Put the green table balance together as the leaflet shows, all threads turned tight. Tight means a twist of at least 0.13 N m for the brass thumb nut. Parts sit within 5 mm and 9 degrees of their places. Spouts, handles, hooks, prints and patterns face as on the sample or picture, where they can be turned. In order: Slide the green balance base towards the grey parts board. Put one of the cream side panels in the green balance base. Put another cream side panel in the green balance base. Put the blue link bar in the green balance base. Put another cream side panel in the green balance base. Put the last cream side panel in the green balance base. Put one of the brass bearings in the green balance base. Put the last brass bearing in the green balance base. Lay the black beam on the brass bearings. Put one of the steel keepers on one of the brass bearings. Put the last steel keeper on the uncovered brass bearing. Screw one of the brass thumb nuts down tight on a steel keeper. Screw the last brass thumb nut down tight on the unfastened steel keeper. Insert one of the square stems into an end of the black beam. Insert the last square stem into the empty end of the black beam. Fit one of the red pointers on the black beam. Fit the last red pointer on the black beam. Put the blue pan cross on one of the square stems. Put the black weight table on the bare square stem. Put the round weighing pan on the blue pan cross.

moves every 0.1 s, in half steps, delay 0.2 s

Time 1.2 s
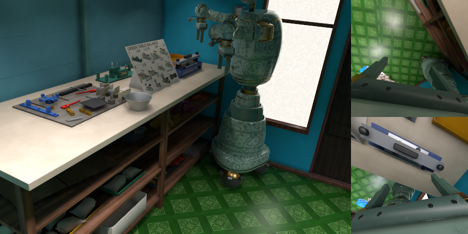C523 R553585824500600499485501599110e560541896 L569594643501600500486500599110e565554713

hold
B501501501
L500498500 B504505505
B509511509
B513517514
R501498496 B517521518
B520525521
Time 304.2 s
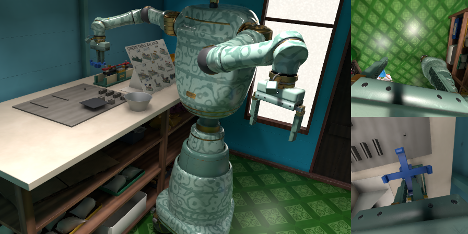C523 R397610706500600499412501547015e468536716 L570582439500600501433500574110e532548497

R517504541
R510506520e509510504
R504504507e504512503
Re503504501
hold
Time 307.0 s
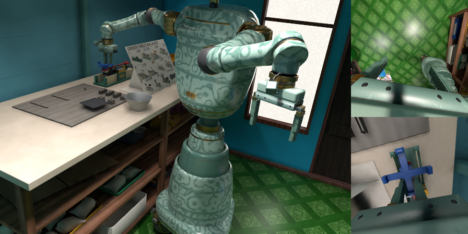C523 R404617724499600498412500547025e473538718 L570582439500600501433500574110e532548497

R501462497500498500500
R502460486500494500500
R500462470500488500500
R503472444500480500500
R503484419499470498500e500496500
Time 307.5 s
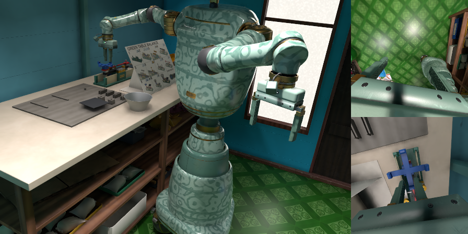C523 R405609723499600498411500546025e474535718 L570582439500600501433500574110e532548497

R503496397499460498500e492502497
R502506386500456500540e483502493
R504516381500454500540e471502488
R505524380499456498540e462506484
R504528383499456498540e453512479
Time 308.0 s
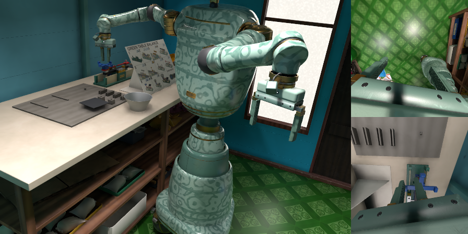C523 R405605702500600499402500518037e474533718 L570582439500600500433500574110e532548497

R505534385500456500533e449516475
R505534385498456501500
R505536385498456501500
R505536385500456500500
R504536385500456500500
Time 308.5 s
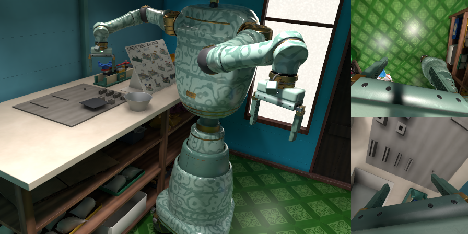C523 R407613671500600499402500478110e462536712 L570582439500600501433500574110e532548497

R505534385500456500500
R504534383500456500500
R505534385500456500500
R505534387498456501500
R504532399498462501500
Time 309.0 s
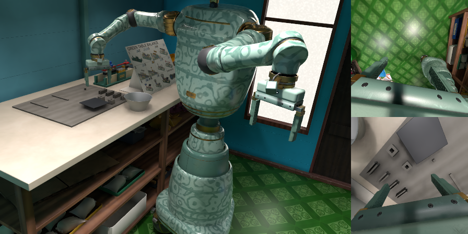C523 R408623640501600500419501442110e444542697 L570582439500600501433500574110e532548497

R504526417500468500500
R504520442500478500500
R502512465498486501500
R501504484
R500500496
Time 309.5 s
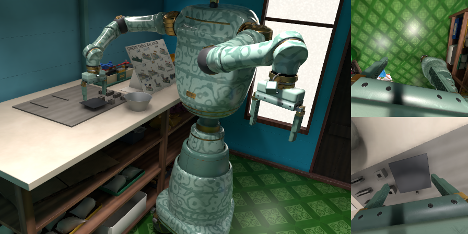C523 R409630616501600501441501419110e432549679 L570582439500600501433500574110e532548497

hold
hold
R497506504510500493500e490498476
R496512505518502486500
R496518505519502484500
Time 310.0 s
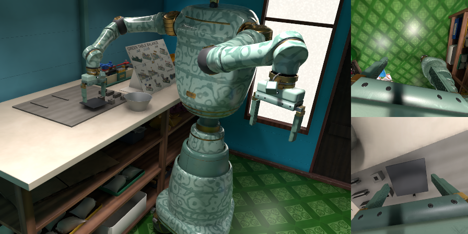C523 R409631614501600500443501418110e432549677 L570582439500600501433500574110e532548497

R498522505518502486500
R501520506
R504516507504500498500
R505512506
R505510504
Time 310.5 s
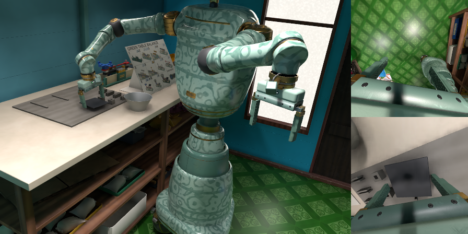C523 R408636615512598514443518419110e429551667 L570582439500600501433500574110e533548497

R503508505498500501500
R502508504496500502500
R501506502491500505500
R502506499487500509500
R500506500484500513500
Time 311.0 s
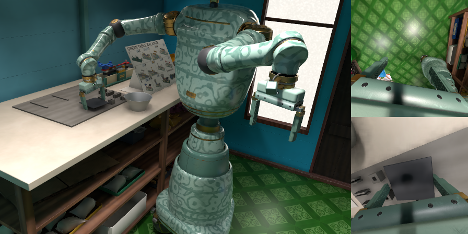C523 R409639616511599512443516419110e429552668 L570582439500600501433500574110e533548497

R500504500485500510500
R500502500487500509500
R502502499490500507500
hold
hold
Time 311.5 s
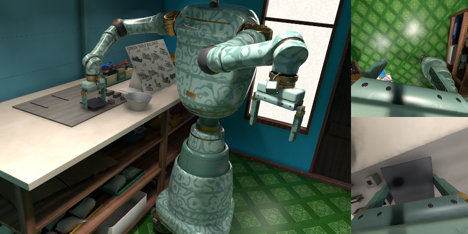C523 R409640616502600500443501418110e432552675 L570582439500600501433500574110e533548497

hold
R500500500500500500460
R500500500500500500460
R501498502500500500460
R501498502500500500490
R500498500500500500490
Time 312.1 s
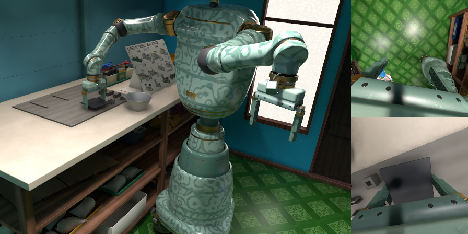C523 R409641616501600498443499418105e432552676 L570582439500600501433500574110e533548497

R500498500500500500490
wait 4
R500492500
R500484500
R500470500
R500460504
R498452519
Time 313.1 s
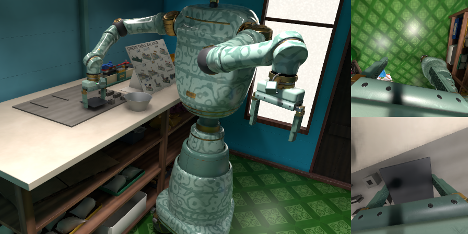C523 R409639616501600498443499418105e432552677 L570582439500600501433500574110e532548497

R496450536
R492450563
R489452587499498498500
R487452606
R486450616502498499500
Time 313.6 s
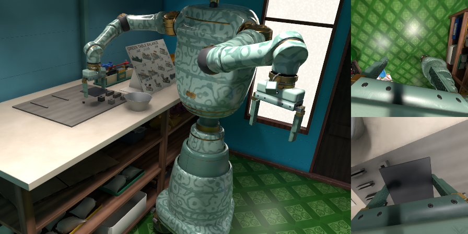C523 R407627626500600498443499418105e436546685 L570582439500600501433500574110e533547497

R484450621
R484450621502498499500
R485452618e557484554
R483450619500498500500e558490547
R485450618500498500500
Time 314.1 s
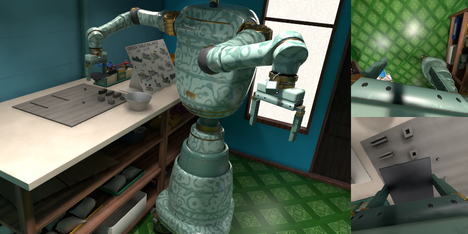C523 R403615656501600499445499417105e450538704 L570582439500600501433500574110e533547497

R487450622
R491456622503498501500
R499464620
R515476621502496499500
R529486620e552488522
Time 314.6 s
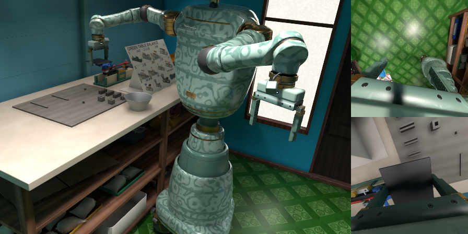C523 R400604688501600499447499415105e464535714 L570582439500600501433500574110e532548497

R540494621e552496522
R547500617500498500500
R550504618
R551504620503498501500
R551506620503496501500
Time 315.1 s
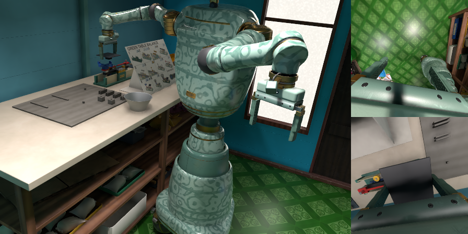C523 R408602719501600499449499414105e477532719 L570582439500600501433500574110e532547497

R550510618e520510508
R549514616502498499500e512522505
R545518609502498499500e496520502
R540520594e488520499
R532518576502498499500
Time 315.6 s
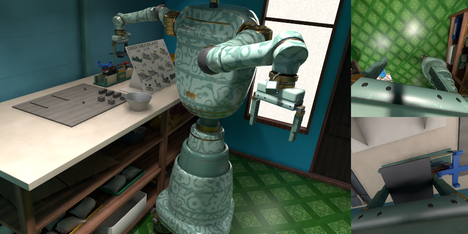C523 R421606750500600499451500413105e485533722 L570582439500600501433500574110e532548497

R520514548
R508508525
R502502508
R501498502
hold
